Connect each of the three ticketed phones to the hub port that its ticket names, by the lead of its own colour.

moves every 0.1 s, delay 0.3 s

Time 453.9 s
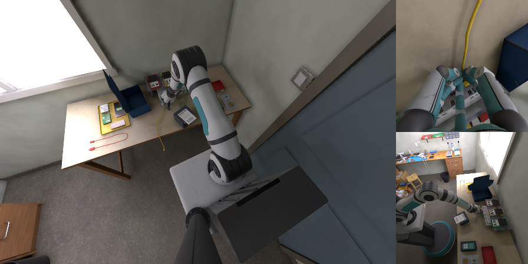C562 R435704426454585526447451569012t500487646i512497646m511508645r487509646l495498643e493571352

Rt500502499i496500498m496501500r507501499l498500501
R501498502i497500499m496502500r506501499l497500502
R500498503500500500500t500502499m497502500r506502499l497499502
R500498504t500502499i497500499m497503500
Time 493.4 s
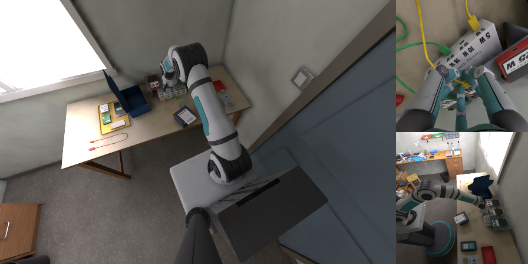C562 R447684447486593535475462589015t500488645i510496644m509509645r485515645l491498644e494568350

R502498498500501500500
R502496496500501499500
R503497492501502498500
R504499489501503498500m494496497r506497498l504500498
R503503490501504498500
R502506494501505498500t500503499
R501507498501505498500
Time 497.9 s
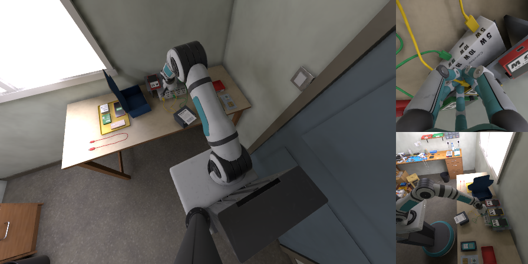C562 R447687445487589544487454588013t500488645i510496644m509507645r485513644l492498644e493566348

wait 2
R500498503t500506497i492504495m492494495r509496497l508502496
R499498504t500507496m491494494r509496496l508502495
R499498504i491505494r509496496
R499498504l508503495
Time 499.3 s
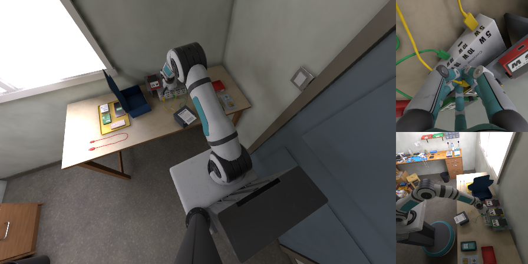C562 R447687447487589544488455588011t500488645i509495644m508506644r485510643l492497643e492567349

R499498501502500494500t500505498i495504497r507501499
R500498501502500494500i495503497m494496497l504502498
R500499501502500494500t500503499i498502499m496498498r506503500l502501499
R500499501502500496500t500504498i495503497m494496497r507501499l504502498
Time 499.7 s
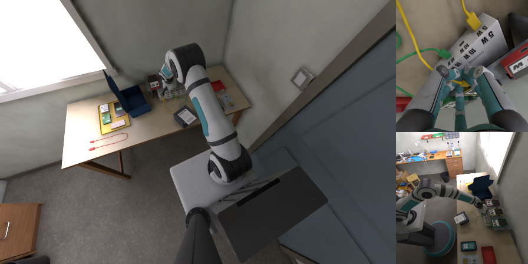C562 R447687447493589545484454587011t500488645i509495644m508507644r485510643l492497643e490568349

R500498501
Rt500502499i498502499m498498499r503502500l501499500
Rt500497501i504499502m504504502r505496500l494497503
Rr505496500
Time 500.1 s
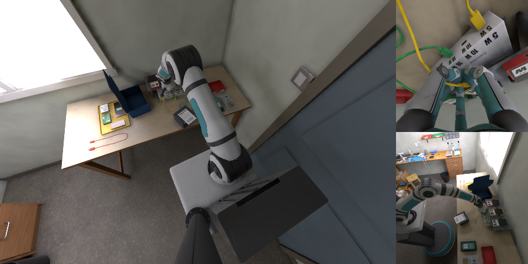C562 R447687447499588548481453586009t500488645i510496644m505508644r488512644l492499644e489569348

Rr505496501
Ri501500501m502502502r503499503
Rr501500503
Rm501502502
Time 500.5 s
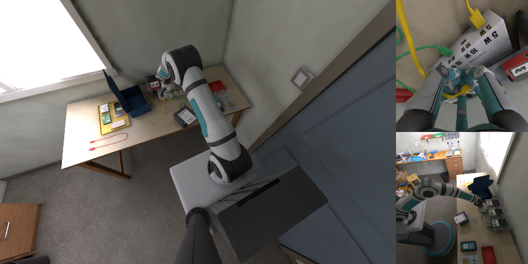C562 R447687447499588548481453586011t500486646i512496646m507510645r491511645l489497646e489569348

Rm501502501r501500500
Rm501503501
hold
Rr500500499
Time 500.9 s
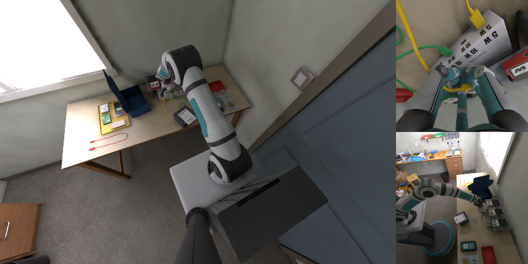C562 R447687447499588548481453586011t500486646i514495647m508510646r492511648l487496646e489569348

hold
Rr499501499
Rm502503501
hold
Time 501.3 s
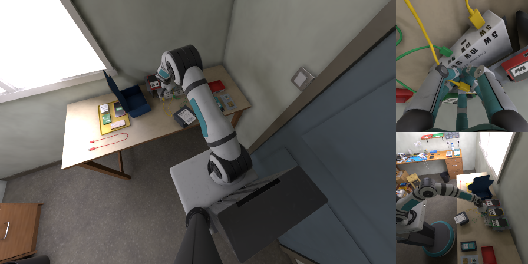C562 R447687447499588548481453586011t500486646i514495647m508510646r493511648l487496646e489569348

Rm502504502
hold
hold
hold
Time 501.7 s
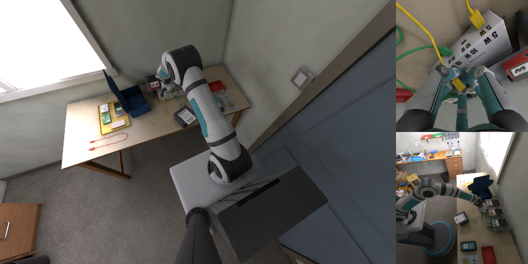C562 R447687447499588548481453586012t500486646i514495647m508510646r492511647l487496646e489569348

hold
hold
Rm502504502
hold
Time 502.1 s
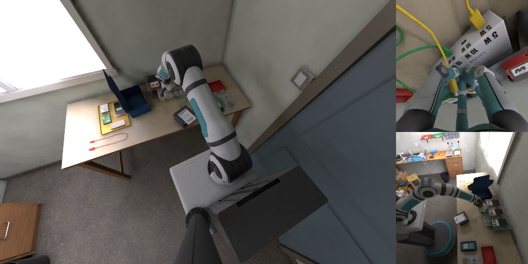C562 R447687447499588548481453586012t500486646i514495647m508511647r492512647l487496646e489569348

hold
R501498499495500500500m503504501
R502497497490499500500
R501497497488498501500
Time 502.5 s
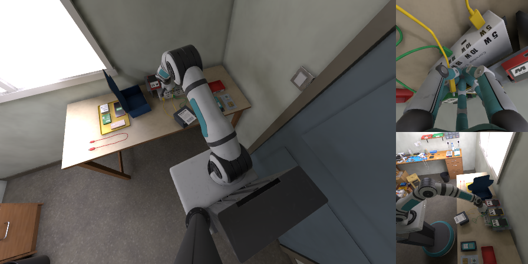C562 R447687447499588548481453586012t500486646i514495647m508511647r492512647l487496646e489569348

R501497496488498501500
R500496495488498501500m501501501
R499496494488499501500m499499500
R497496493488500500500m498497499
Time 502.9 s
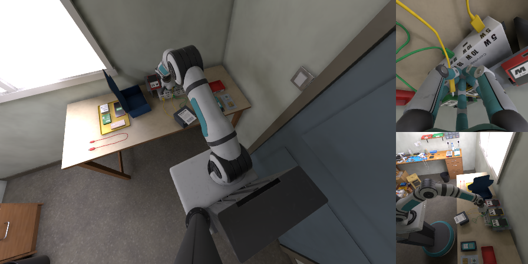C562 R447687445497593536480465591014t500486646i514496647m510514647r492512647l487496646e490571350

R495496493488499499500
R493496492488499499500
R492496490488500498500
R489496488488499497500
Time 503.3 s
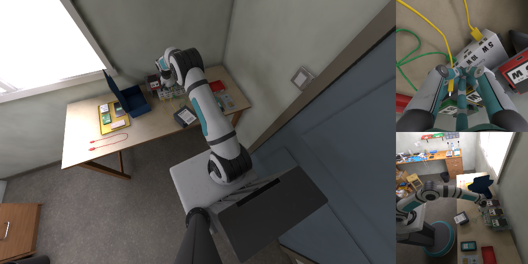C562 R446685442497598519478481596014t500486646i514496647m509513647r492512647l487496646e490575352

R485496486489498498500
R483497485492497498500
R482497484495496499500
R482497484497495499500
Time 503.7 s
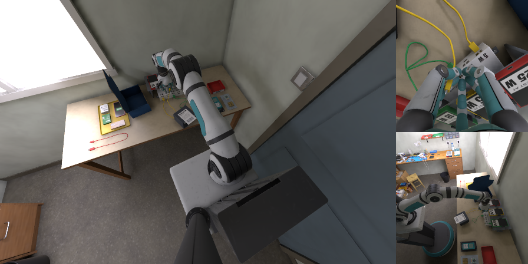C562 R442684438499600503477497597013t500486646i514496647m509512647r492512647l487496646e488581354

R482497484498494499500
R482498484498494500500
R484499486498495500500
R491499491499497500500
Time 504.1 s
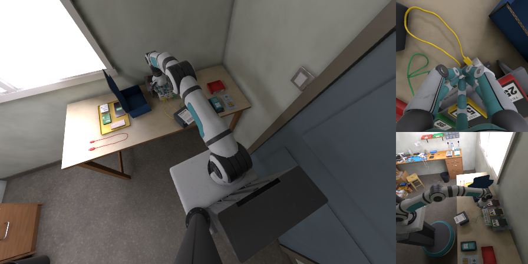C562 R433683431502600494470507595013t500486646i514496647m509512647r492512647l487496646e482586353

hold
hold
hold
hold
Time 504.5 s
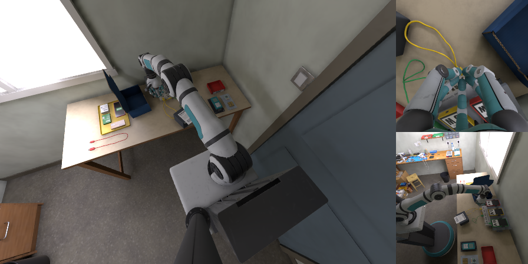C562 R427683426503600492465509593013t500486646i514496647m509512647r492512647l487496646e480587352

R504499496501492500500t500498500i502499500m501501500r499502500l498499500
R506500493501483501500t500495500i505498500m503504500r497504500l495498500
R508500491502477501500t500491500i508497500m505507500r495507500l491497500
R510500491502473501500t500490500i510497500m506508500r494508500l490497500
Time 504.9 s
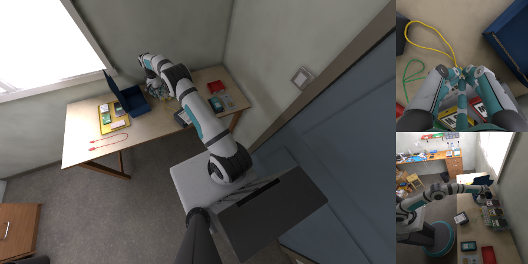C562 R427683426503600492465509593013t500486646i514496647m509512647r492512647l487496646e480587352

R510500490502471502500
R510501490502471502500
R511501490501471502500
R510502490501471501500
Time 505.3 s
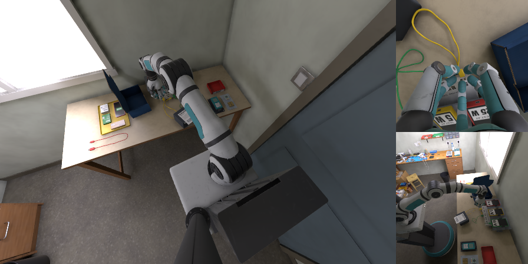C562 R430684423504600496433506574030t500476646i522493646m513518646r487518646l478493646e482578349

R510502491501471501500
R510502491500471501500
R511503492500471502500
R511504493500471502500
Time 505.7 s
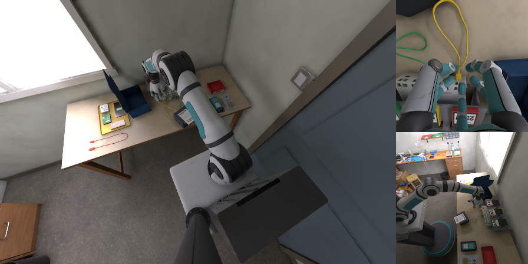C562 R434685419502600499408502539036t500474646i525492647m515521647r485521647l475492646e484571346

R510504494500471501500
R510504494500471500500
R510504494500471500500
R511505494500471500500
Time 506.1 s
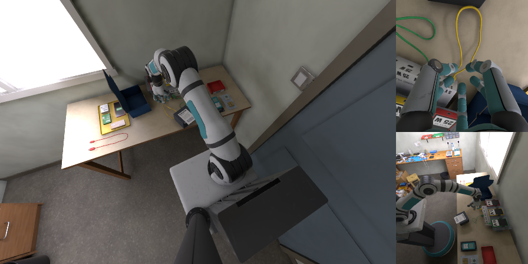C562 R438687416500600500400500496036t500474646i525492647m515521647r485521647l475492646e486568345

R510505495500471500500
R510506495500471500500
R510506495500471500500
R510505495500472500500
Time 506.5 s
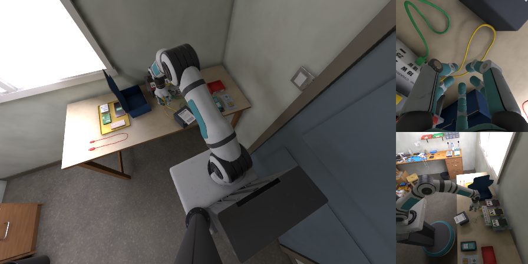C562 R442689413500600500411500454036t500474646i525492647m515521647r485521647l475492646e487566345

R509504496500475500500
R508503497500480501500
R505502498500488500500
R503500499500496500500
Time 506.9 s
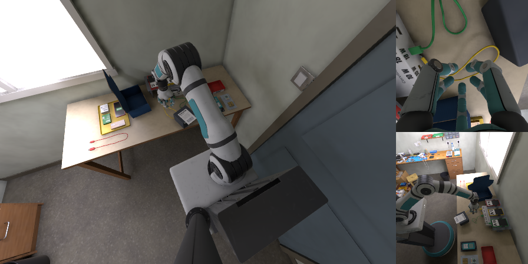C562 R445692411500600500438500422036t500474646i525492647m515521647r485521647l475492646e488565345

hold
hold
R500507500t500503500i497501500m498497500r502497500l503501500
R499516500t500503499i495502498m497496498r503496498l505501498
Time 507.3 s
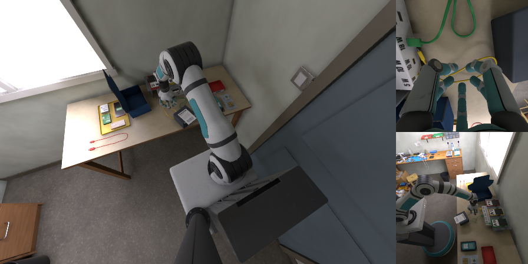C562 R447693411500600500450500413036t500474646i525492647m515521647r485521647l475492646e489565345

R499519500t500514493i479507489m487483489r512483489l520506489
R500517500t500501500i498501500m499499500r501499500l501500500
R500514499t500504498i493502497m496494497r504494497l506502497
R501512499t500511495i486505491m491487491r509487491l514505492
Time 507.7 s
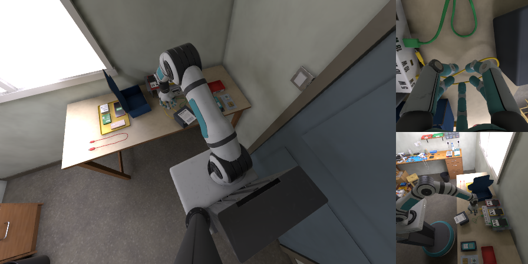C562 R446698411500600500450500414029t500477646i521493646m513518646r487518646l479493645e487568347

R501506500t500497502i506498503m504505503r496505503l495499503
Rt500501500i497501499m498498499r502498499l502501500
Rt500492505i513496507m508511507r492512507l488496507
Ri508498504m505507504r495507504l492498504
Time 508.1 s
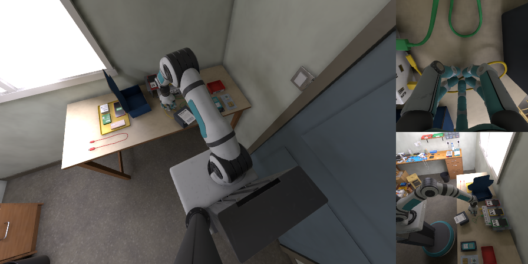C562 R446704411500600500450500414006t500487641i510496641m506508640r494508640l489496640e486572348

Ri506498504m503505504r496505504l495498504
Rt500502501i497501501m498498501r502498501l503501501
Rt500505500m497496500
Rt500506500i494502500m497495500r503496500l506502500
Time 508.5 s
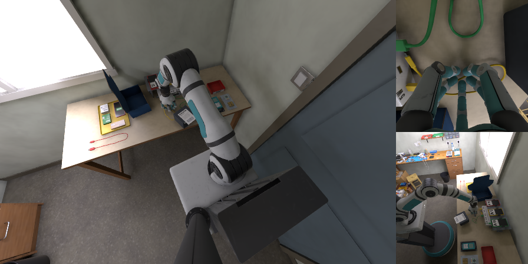C562 R446704411500600500450500414025t500479646i519494646m512517646r488517646l480494646e486572348

Rt500506500i494502500m497495500r503495500l506502500
Rt500505500i494502500m497495500r503495500l506502500
Rt500505499i494502499m496495499r503495499l507502499
Rt500506500i494502499m496495499r504495499l507503499
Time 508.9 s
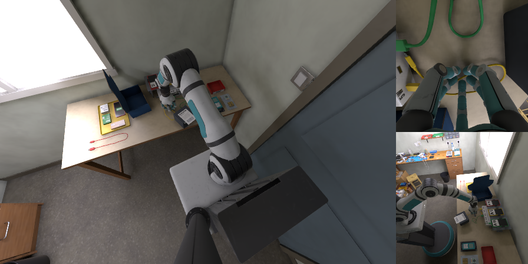C562 R446704411500600500450500414017t500484647i515495647m509513647r490514647l484495647e486572348

Ri493502501m496494500r503495500l508503501
Rt500506499i492502501m495493501r503494499l509503500
Rt500508499i491503499m494492500r505492501l511503498
Rt500509498i490503497m494491497r506492499l510503496
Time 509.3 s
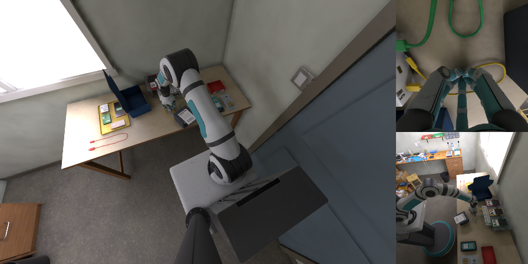C562 R446704411500600500450500414008t500489648i511497648m507509648r493510648l489496649e486572348

Rt500510498m494491496r507491497l510503496
Rt500511497i492502496m495492496r506491495l509503496
Rt500512493i485505493m491487493r509488493l514505493
Rt500516490i480506489m487483489r511484490l520507489
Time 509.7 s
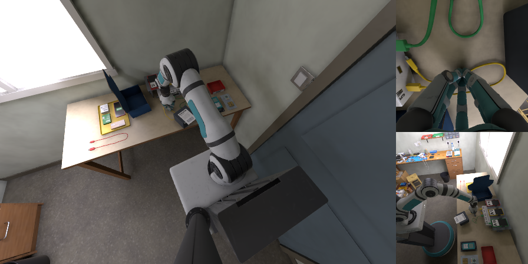C562 R446704411500600500450500414005t500490650i509497652m506508652r494509652l491497651e486572348

Rt500517489i478507488m486482488r512483489l522507488
Rt500517490
Rt500516491
hold
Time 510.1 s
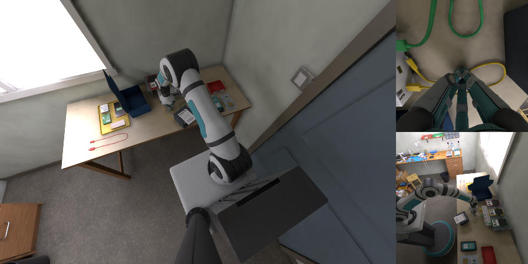C562 R446704411500600500450500414002t500491650i509496652m506507651r496506651l492497651e486572348

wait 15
R501497499
R501496499t500512493i483506491m488486491r508487492l516506492
Rt500500496i496501496m496497496r500499497l502501496
R501498500t500489497i512496498m505509496r492510498l489497497
Rt500485499i515495497m509514498r490512496l486496496
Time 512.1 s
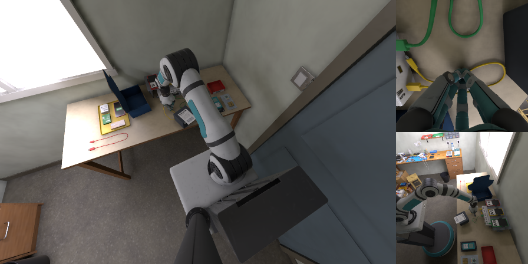C562 R446704411500600500450500414001t500491650i509497652m507507652r497506650l492497651e486571348

Rt500490499i511497496m506510496r492511496l489497496
hold
hold
hold
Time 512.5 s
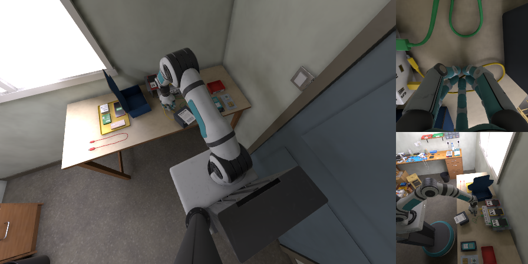C562 R446703411500600500450500414025t500478648i519493648m512517648r489515647l482494647e486571348

Ri501500500l499500500
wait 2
R498499501500504500500
R493499503500509500500
R492501504500510500500
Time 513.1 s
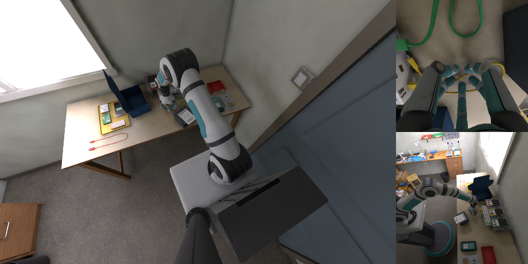C562 R446703411500600500450500414030t500477647i522493647m513518647r486519646l478493646e486571348

R493503504500508500500
R497505502
R499507500
hold
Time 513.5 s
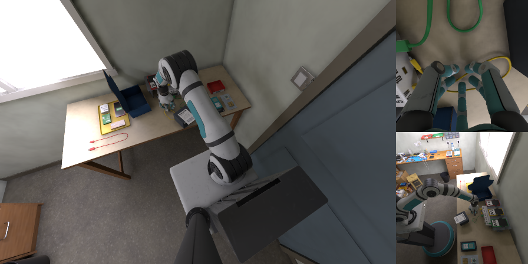C562 R443704413500600500440500420030t500477647i522493647m513518647r486519646l478493646e485573348

R501501499
Rt500499500
hold
Rt500502500i498501500m499498500r501499500l501500500
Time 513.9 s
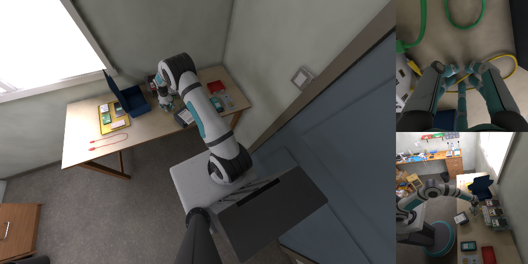C562 R442706413500600500439500421029t500478647i522493647m513518647r486519646l478493646e484576349

Rt500505500i495502500m497496500r502497500l504501500
hold
R501500499t500505500i495502500m497496500r502496500l505502500
Rt500505500i495502500m497496500r503496500l505502500
Rl505502500
Rt500501500i499500500m500499500l502501500
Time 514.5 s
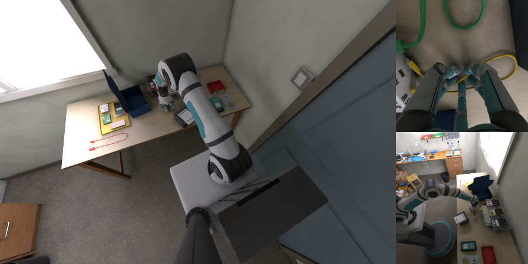C562 R442706413500600500439500421022t500482647i518494647m511515647r488516646l481494647e484576349

Rt500504498i494502497m497495497r503496497l506502497
Rt500501500i498501500m499498500r502497500l502501500
Rt500500501i498501499r502497500
R501500499t500498501i498501500m499499500l501501500
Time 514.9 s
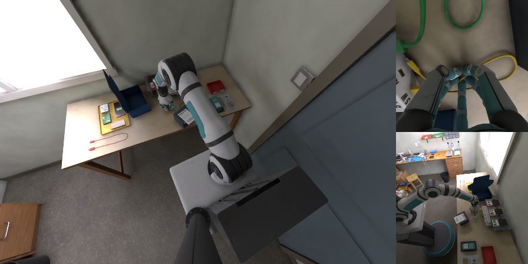C562 R442706413500600500439500421015t500486646i515495647m509513647r490513646l485495647e484576349

Rt500499500r502497499
Rm499499499
R501501499500501500500r502498499
Ri497502499m499498499r503498499l502502499
hold
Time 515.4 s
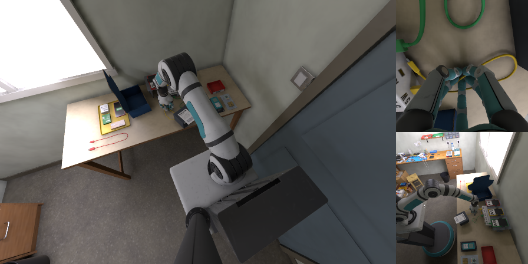C562 R442706413500600500439500421013t500486647i514495647m509512647r491512647l486495647e484575349

Ri497503498r503497499
hold
Rm498498499
R503500499
R507498495l501503498
R511494491i497503498m498498498r502498498
R513490489l502504498
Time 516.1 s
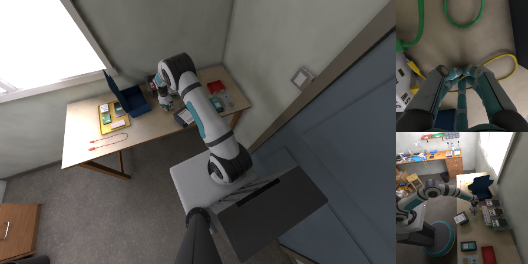C562 R441706413500600500438500422012t500486647i514495647m509512647r492511647l487494647e484575349

R512486488500501500500
R511480487500504500500r502498498
R510474486500507500500l502503499
R506469486500511500500
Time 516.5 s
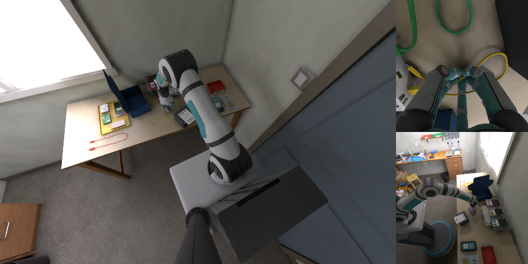C562 R446703409500600500438500422012t500486647i513495647m508512647r492511647l486495646e486569346

R502467488500516500500m498497498
R499467490500521500500
R498467490499523500500m498497499r501497498
R498470490499523500500
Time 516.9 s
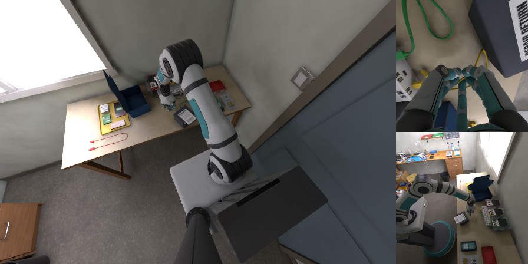C562 R448692404500600501428500431013t500486647i513495647m508512646r492512647l486496646e490558340

R497474491500523500500
R497479491500523500500
R497484491500524500500r501496499l502502500
R497487492500524500500i498503499
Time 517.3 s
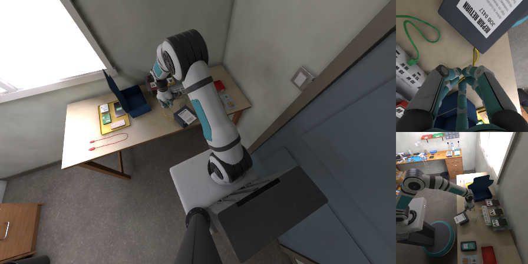C562 R447680400500600500411500455012t500486647i513495647m508511647r492512646l486496646e492552335

R497489492499524500500
R497489492499524501500l503501499
R497490492500523501500i499503498
R497491491500523500500
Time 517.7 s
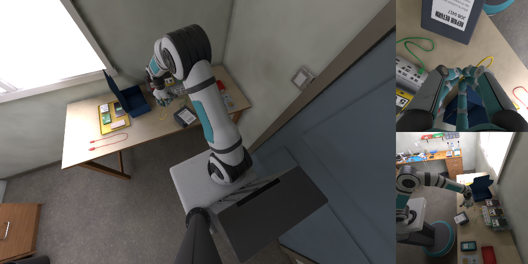C562 R445673396500600500400500493012t500486647i513496647m508511647r492512647l486496647e493548330

R496491491500523500500r501496498
R497492492500522500500r500496498l502502498
R498493494500519500500
R499495496500512500500i498503499m498497498r500496498
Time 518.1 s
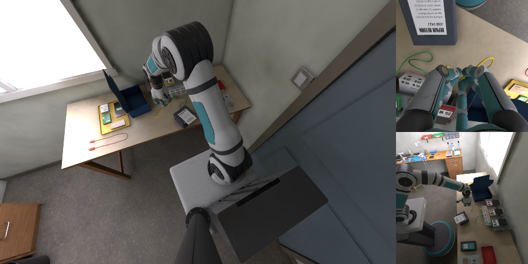C562 R443669393500600500404500528012t500486646i513496646m508511647r492512647l487496647e493545327

R501497498
Ri499503500
hold
hold
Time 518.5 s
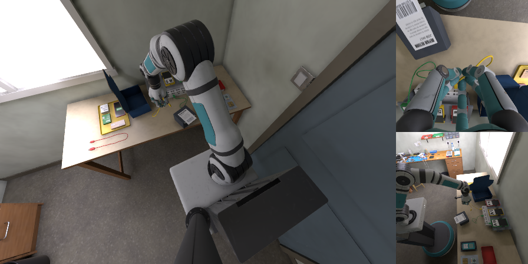C562 R442667391500600500413500549012t500486646i513496646m508511647r492511646l487495646e494544325

R499500496500508500500r500497499
R497501493500518500500
R495501491500524500500
R495501490500527501500
